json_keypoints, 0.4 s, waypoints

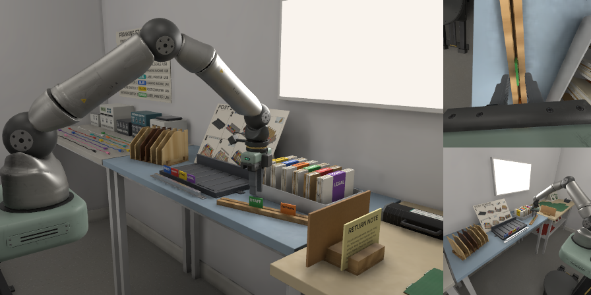R 612 -167 872, 0 0 -100, 94 33 0, 26. Base. Camera -142 -975 1238, 60 77 -21, 79 -61 0
{"arm": {"points": [611.4, -167.4, 991.6, 589.9, -174.9, 871.6, 633.2, -159.9, 871.6]}, "base": [0.0, 0.0, 0.000]}

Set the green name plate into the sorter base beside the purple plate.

{"arm": {"points": [611.2, -167.2, 956.1, 589.5, -174.8, 836.1, 632.6, -159.4, 836.1]}}
